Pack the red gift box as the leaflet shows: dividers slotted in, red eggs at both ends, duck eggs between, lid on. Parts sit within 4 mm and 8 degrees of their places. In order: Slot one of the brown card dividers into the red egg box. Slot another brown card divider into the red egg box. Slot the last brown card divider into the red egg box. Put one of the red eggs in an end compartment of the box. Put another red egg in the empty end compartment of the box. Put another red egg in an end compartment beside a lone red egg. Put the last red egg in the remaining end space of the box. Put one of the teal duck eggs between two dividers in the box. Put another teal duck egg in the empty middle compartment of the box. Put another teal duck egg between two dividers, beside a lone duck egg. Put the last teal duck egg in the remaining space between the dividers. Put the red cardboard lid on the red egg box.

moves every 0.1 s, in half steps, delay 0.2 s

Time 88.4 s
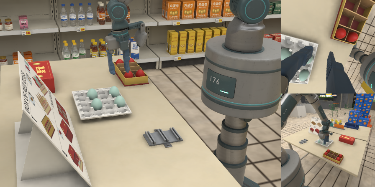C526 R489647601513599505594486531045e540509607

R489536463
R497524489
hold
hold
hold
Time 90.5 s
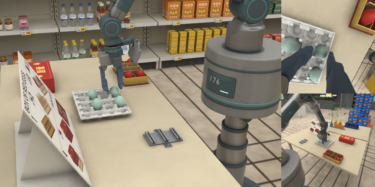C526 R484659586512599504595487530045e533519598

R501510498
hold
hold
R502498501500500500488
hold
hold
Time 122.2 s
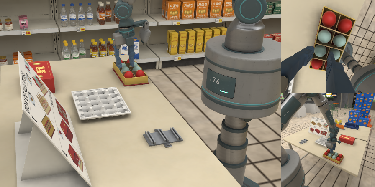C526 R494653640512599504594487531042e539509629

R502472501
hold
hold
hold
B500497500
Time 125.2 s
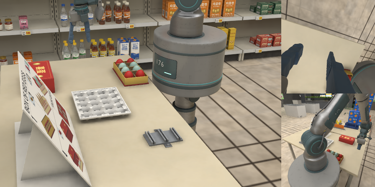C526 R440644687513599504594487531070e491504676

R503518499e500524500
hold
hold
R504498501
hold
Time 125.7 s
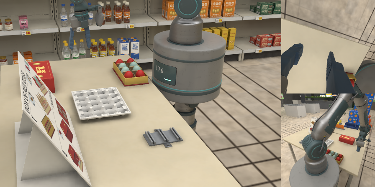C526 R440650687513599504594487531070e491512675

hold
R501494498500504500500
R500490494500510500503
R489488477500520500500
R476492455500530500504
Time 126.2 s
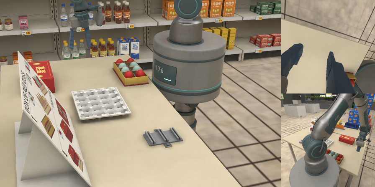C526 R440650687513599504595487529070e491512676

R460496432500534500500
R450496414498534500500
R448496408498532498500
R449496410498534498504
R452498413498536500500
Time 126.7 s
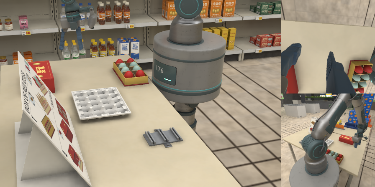C526 R430649672514599500599486504074e488514670

R453498416498538500500
R453498417498538500500
R451498417498538500503
R451498417498538500500
R453496419498538501500
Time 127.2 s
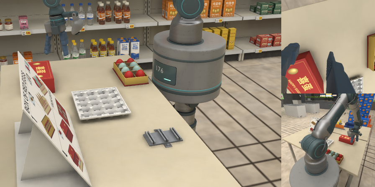C526 R417649650515599495595484472080e481522660

R454498417498538501500
R451496417498540501504
R451498417498540501500
R452498417498538501500
R453498417499538498500
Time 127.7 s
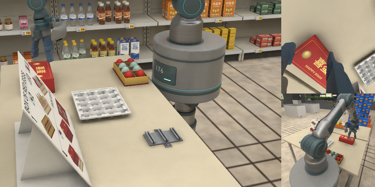C526 R404649629513599490579484441085e475531651

R451496418499538499503
R450496417499538501500
R451498416499538502500
R452500417497536500500
R452502419497536501500
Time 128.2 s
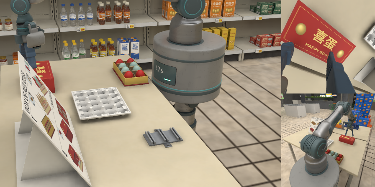C526 R391649607510599486555483418088e469544641

R465504439497530501500
R482504467499522502500
R498502490499512502500
hold
hold
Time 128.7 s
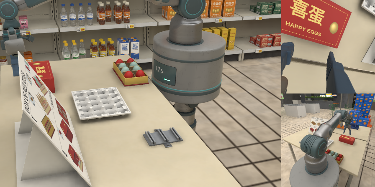C526 R381650593506598483532482407088e465561634

hold
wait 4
E497501
E480506
E452516
E417527
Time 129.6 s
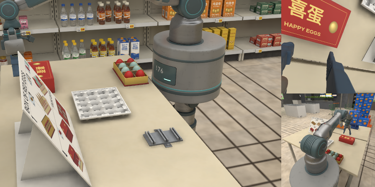C526 R382650593506598483532482407088e465561634

R504496501 E384537
E360545
E346549
E345550
E356546
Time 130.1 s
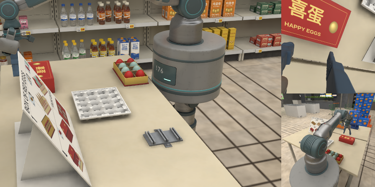C526 R382650593506598483532482407088e465561634

E379539
E412528
hold
hold
hold
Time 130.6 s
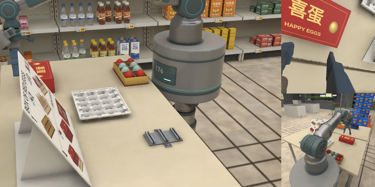C526 R382650593506598483532482407088e465561634

hold
hold
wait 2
R504512512500502500500
R503530520
R503550518
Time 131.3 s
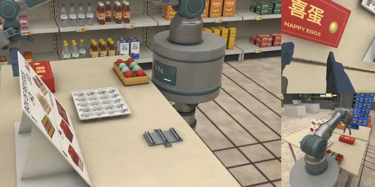C526 R382650593506598483532482407088e465561634

R506558508
R522544505500498500500
R536518506500494500500
R544498508500488502500
R548496509500484500500
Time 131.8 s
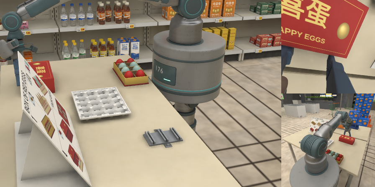C526 R384662596506598483532482407088e464564635

R558496510500480500500
R570496514500476500500
R579496521500472500500
R582496525500470500500
R580496531500468498500
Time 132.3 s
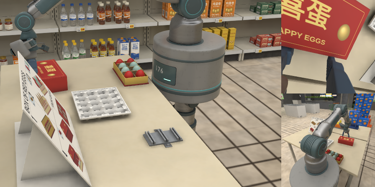C526 R398662599508598484547482414088e469550635

R579496533500468498500
R576498539501470498500
R575498542500470500500
R572496545500470500500
R568496548503470499500
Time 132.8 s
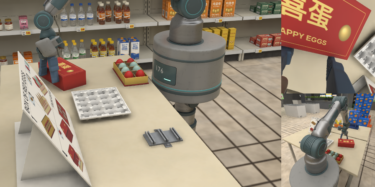C526 R417662607512598486569482430088e476535638

R564496554503470499500
R564498557501470498500
R560498561501470498500
R558498562501470498500
R552498565501468498500
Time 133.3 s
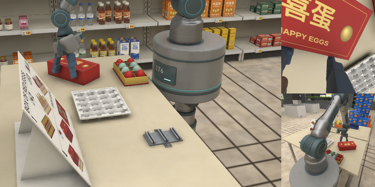C526 R434662620515598490585482451088e481525643

R550496567501468499500
R545496571500470500500
R543496573500470500500
R538498577502470499500
R534498576502470499500
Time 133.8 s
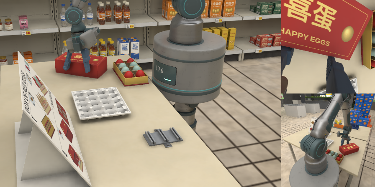C526 R446662637517598495595482476088e485518650

R527498577502470499500
R524498580502470499500
R520498581502470499500
R518498581500470500500
R513498580503470501500
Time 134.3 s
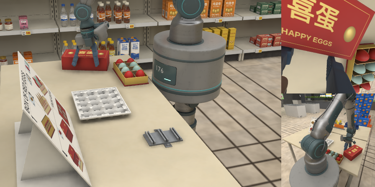C526 R453662657518598500598482502088e487515660

R509498574502472501500
R503496561502476500500
R500496551502482500500
R497498543502486500500
R499496534502490500500
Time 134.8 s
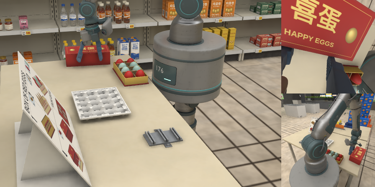C526 R455662676518598504595482526088e488514669

R501488518
R502474502
R504446494
R504426494
R504442498
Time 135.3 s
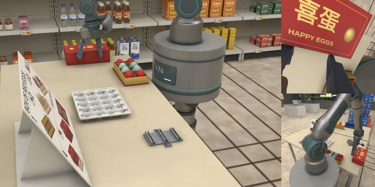C526 R455659681518598506593482531088e489513673

R504476500
hold
hold
hold
hold
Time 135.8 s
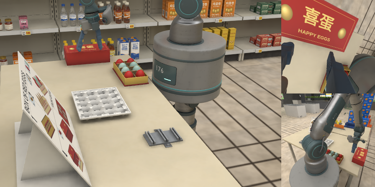C526 R455650681518598506593482531088e496507672

R502486502500496504500
R498476504502494508500
R494478510507486516500
R488488516510480524500
R482494522509478529500
R476494528507478532500
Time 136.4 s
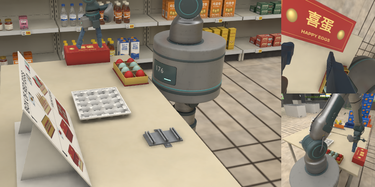C526 R454647682512599509593486535088e500504671

R475496531504478533500
R474498532502478534500
R474498531496480533500
R475498526493482532500
R479496525494488524500
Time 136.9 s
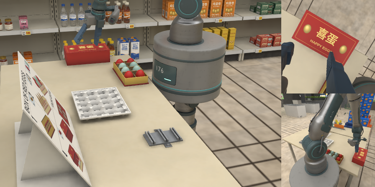C526 R448647689482598513585508552088e506501673

R489496515495492515500
R492494509493494511500
R496496505491496509500
R496496508493496507500
R495498508495496508500
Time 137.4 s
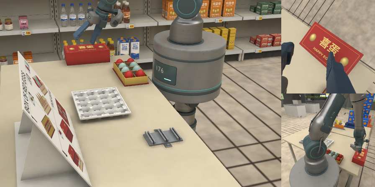C526 R443647693463593505575527560088e507501679

R494498509495494510500
R487498514487492514500
R482498521480488522500
R479498525473486526500
R480496525471486526500
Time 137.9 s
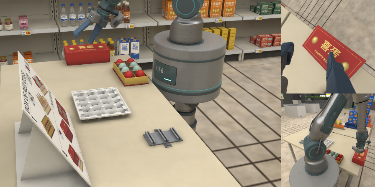C526 R441647696455589497570537561088e506502685

R479494523471486523500
R481494518470484523500
R482496519470482520500
R483496521471480520500
R484494520472478518500
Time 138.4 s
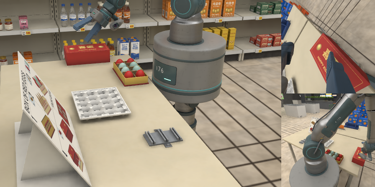C526 R435646701440574469551565556088e503510702

R484494521472476518500
R485496520475474516500
R485498519478472516500
R489498517481468515500
R490500516483466513500
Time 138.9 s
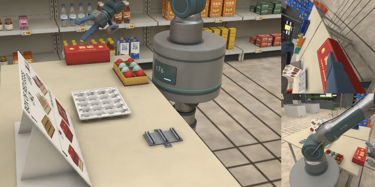C526 R430646707439554441529584546088e498524719

R494504513485466509500
R497504510487464507500
R500504507490462505500
R502506504490462503500
R503508503493462502500
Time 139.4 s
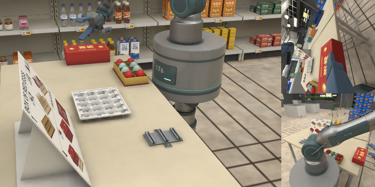C526 R428647711456538419508592539088e492541729

R504510501494462500500
R506510500497462500500
R509514498498460497500
R511514498501460494500
R511518499502462492500
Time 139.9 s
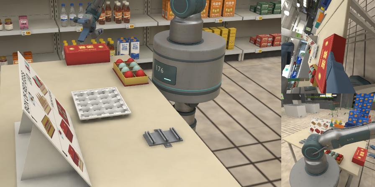C526 R428649712487533407495594534088e485557730

R509516500505462491500
R509522501505464490500
R506546500504474493500
R506574499501486496500
R506576499
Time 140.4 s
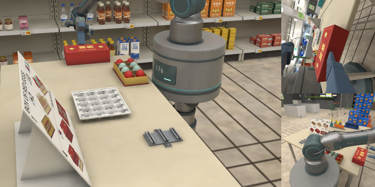C526 R430654712521535409490594533088e477573726

R504560499
R504532497
hold
hold
hold
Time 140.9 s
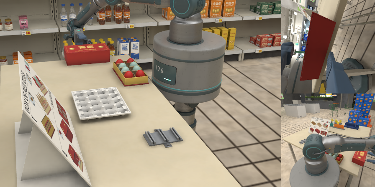C526 R430670712528534410490594533088e475591725

hold
hold
R502496500
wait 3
R510500488
R517500479
R516498475
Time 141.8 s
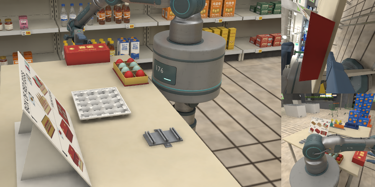C526 R430670712527535410490594533088e475591725

R511494482500502502500
R506494489
R506496497500500500500
hold
R502496500500500500473
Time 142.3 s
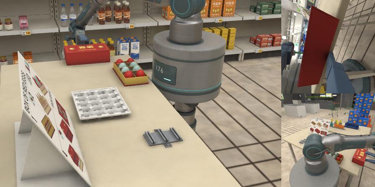C526 R433670707526535410490594533088e474585724

hold
hold
hold
hold
hold
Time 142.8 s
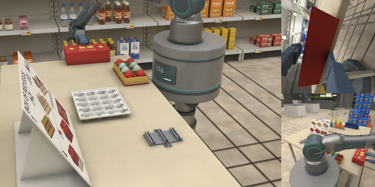C526 R433670707527535410490594533066e474585724

R504498499500500500494
hold
hold
R502494500
R502488500
R502472500
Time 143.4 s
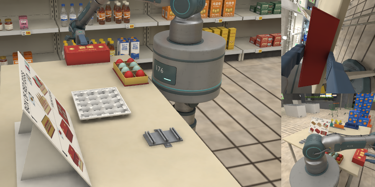C526 R433670707527534410490594533065e474585724

R504454499
R504438497
R505430495
R506428491
R508430486
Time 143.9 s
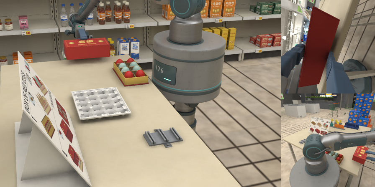C526 R433661707526535410490594533065e474577724

R507438484
R505450485
R505470491
hold
hold
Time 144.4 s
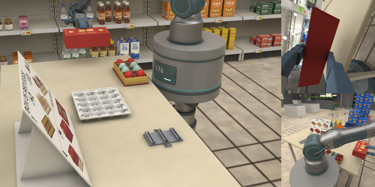C526 R434646704526535410490594534065e476562721

hold
hold
hold
B499505500
B496515500
B493526500
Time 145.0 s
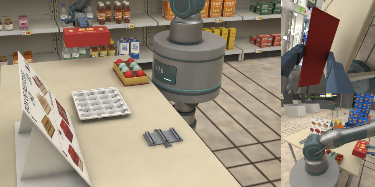C526 R434646704527535410490594533065e476561721

B490537500
B488546500
B486554501
B484561501
B483566500
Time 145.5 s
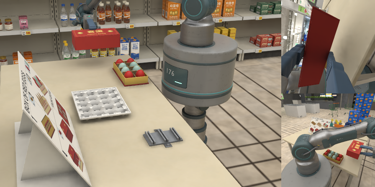C526 R448646694527535410490594533065e488561713

B482569500
B482569500
B482569501
B483566501
B484562501
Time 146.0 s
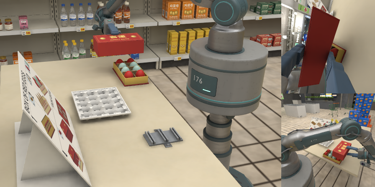C526 R477646674527535410490594533065e517561693

B486555500
B488547500
B490538500
B493528500
B496517500
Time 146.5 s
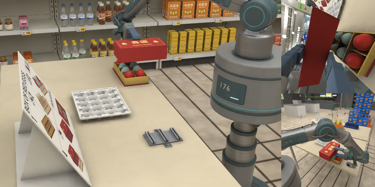C526 R501646657527535410490594533065e542561676

hold
hold
hold
hold
hold
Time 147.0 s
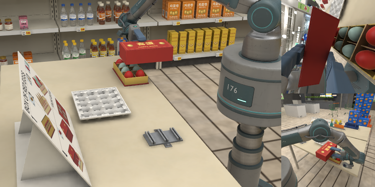C526 R506646654527535410490594533065e549562671

hold
hold
R504498499500508500500
R504498497500518500500
R506496497500528500500
R505496497500536500500
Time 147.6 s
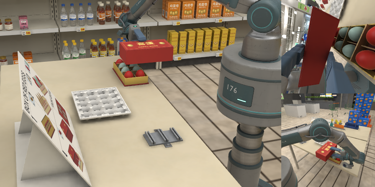C526 R506646653526535410490594533065e549561671

R505498496500540500500
R505498496500540500500
R505498496500540500500
R505498497500540500500
R506500498500540500500
